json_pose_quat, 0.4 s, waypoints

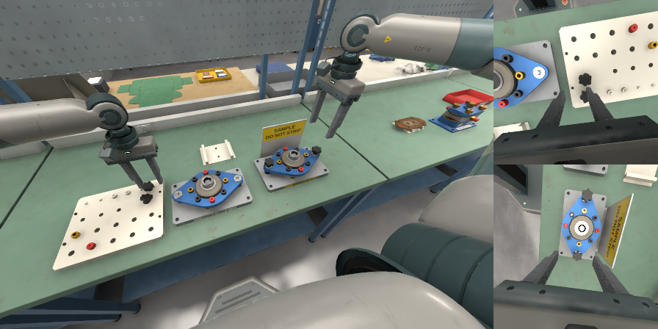R 501 -430 193, 0 0 -100, 100 0 0, 84. L 559 178 65, -7 3 -100, 2 100 3, 52. Base. Camera 130 -27 529, 63 -22 -74, -33 -95 0
{"right": {"position": [0.501, -0.430, 0.193], "rotation": [0.001, -0.708, -0.706, -0.002], "gripper": 0.084}, "left": {"position": [0.559, 0.178, 0.065], "rotation": [0.033, -0.008, -0.999, -0.016], "gripper": 0.052}, "base": [0.000, 0.000, 0.000]}

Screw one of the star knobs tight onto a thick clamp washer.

{"right": {"rotation": [0.000, -0.708, -0.706, -0.001]}, "left": {"position": [0.582, 0.207, 0.050], "rotation": [0.000, 0.256, -0.967, 0.005]}}
